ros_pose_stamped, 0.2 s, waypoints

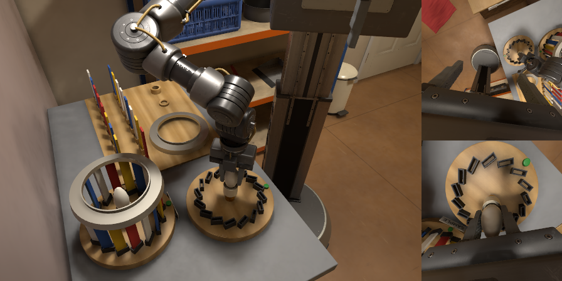R 412 -241 117, -1 0 -100, 14 99 0, 36. L 457 -1 546, 0 0 -100, 0 -100 0, 110. Base. Camera 954 -221 759, -72 -10 -68, -14 99 0
right_pose: {position: {x: 0.4123, y: -0.2405, z: 0.1166}, orientation: {x: -0.072, y: -0.997, z: -0.001, w: 0.003}}
right_gripper: {position: 0.0364}
left_pose: {position: {x: 0.4567, y: -0.0009, z: 0.5461}, orientation: {x: -1.000, y: -0.001, z: 0.000, w: 0.001}}
left_gripper: {position: 0.1100}
base: {forward: 0.0000, left: 0.0000, turn_left: 0.000}

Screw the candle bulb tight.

right_pose: {position: {x: 0.4144, y: -0.2413, z: 0.1175}, orientation: {x: -0.068, y: -0.998, z: 0.002, w: -0.002}}
right_gripper: {position: 0.0474}
left_pose: {position: {x: 0.4573, y: -0.0012, z: 0.5459}, orientation: {x: -1.000, y: -0.001, z: 0.000, w: 0.001}}
base: {forward: 0.0001, left: 0.0000, turn_left: 0.000}
